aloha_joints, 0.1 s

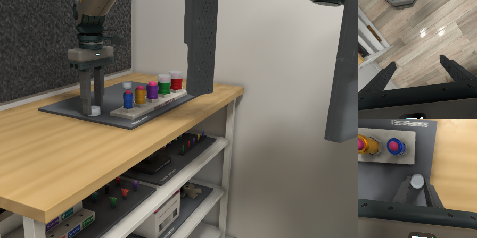R joints 100 14 116 89 79 62 152, 470 -673 27, 0 0 -100, 94 35 0, 37. L joints 102 20 -89 69 -81 98 -129, 716 115 266, 0 0 -100, 0 100 0, 128. Torso joints 649. Base. Camera 951 310 341, -60 -74 -30, -79 62 3
[1.786, 0.341, -1.560, 1.212, -1.411, 1.717, -2.257, 1.00, 1.745, 0.243, 2.028, 1.557, 1.375, 1.083, 2.648, 0.29, 0.649, 0.000, 0.000, 0.000]

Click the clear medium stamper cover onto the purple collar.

[1.786, 0.341, -1.560, 1.211, -1.411, 1.718, -2.257, 1.00, 1.753, 0.240, 2.020, 1.560, 1.369, 1.088, 2.649, 0.00, 0.649, 0.000, 0.000, 0.000]
